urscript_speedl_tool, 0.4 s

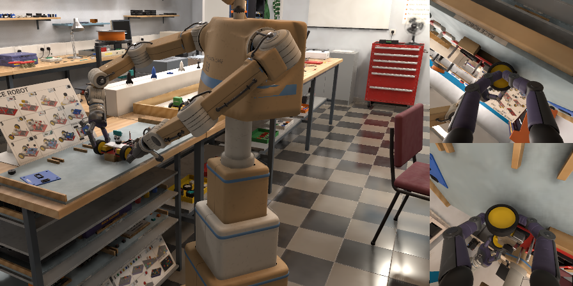R -452 537 1542, 19 77 -61, 42 50 76, 52, tips 0 -34 145, 0 35 146. L -312 538 1461, -53 50 68, -39 57 -72, 0, tips 0 9 145, 0 -5 146. Base. Camera 588, 0 32 95, 100 -2 0

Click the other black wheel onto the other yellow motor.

speedl(in_tool([-0.019, -0.001, 0.009, 0.00, 0.00, 0.00]), a=5) # right
rq_move(180) # right
set_thumb([0.000, 0.000, 0.000]) # right
set_index([0.000, 0.000, 0.000]) # right
speedl(in_tool([-0.012, 0.001, 0.017, 0.00, 0.00, 0.00]), a=5) # left
rq_move(254) # left
set_thumb([0.000, -0.045, -0.027]) # left
set_index([0.000, 0.063, -0.044]) # left
set_base([0.000, 0.000, 0.000])
